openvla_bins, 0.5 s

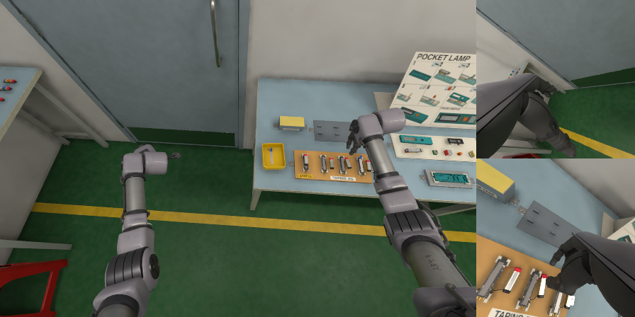R 452 -38 848, -5 74 67, 26 -64 73, 11, tips 15 28 124, 22 65 126, 5 44 74, -11 40 66, -27 37 59. L -356 13 886, -20 43 88, 60 76 -24, 96, tips 15 12 123, 26 -105 124, 5 -106 125, -16 -106 122, -40 -102 103. Base. Camera 1644, 0 -42 -91

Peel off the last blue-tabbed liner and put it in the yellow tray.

172 133 131 124 132 126 29 128 128 128 128 128 128 128 128 128 128 128 128 128 128 128 128 128 128 128 128 128 255 128 128 128 128 128 128 128 128 128 128 128 128 128 128 128 128 128 128
